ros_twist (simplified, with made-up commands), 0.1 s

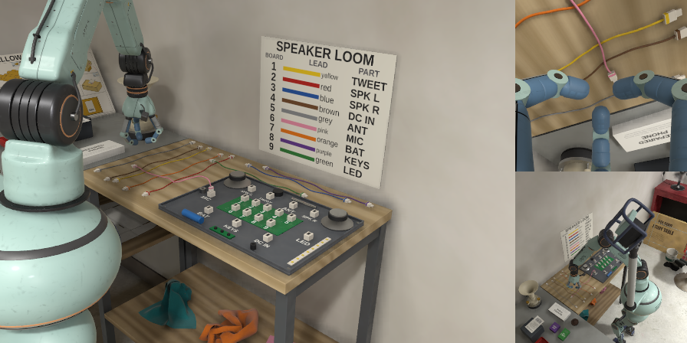R 404 296 94, 3 6 -100, -58 82 3, 25, tips 0 -21 132, 18 10 133, -17 10 132. Base. Camera -412 -900 603, 69 61 -39, 67 -74 2

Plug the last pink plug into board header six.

twist: {linear: {x: -0.005, y: 0.089, z: -0.129}, angular: {x: 0.01, y: 0.02, z: 1.20}}
gripper: {position: 0.025}
thumb: {thumb_x: 0.000, thumb_y: 0.000, thumb_z: 0.000}
index: {index_x: 0.000, index_y: 0.000, index_z: 0.000}
middle: {middle_x: 0.000, middle_y: 0.000, middle_z: 0.000}
cmd_vel: {linear: {x: 0.000, y: 0.000}, angular: {z: 0.00}}
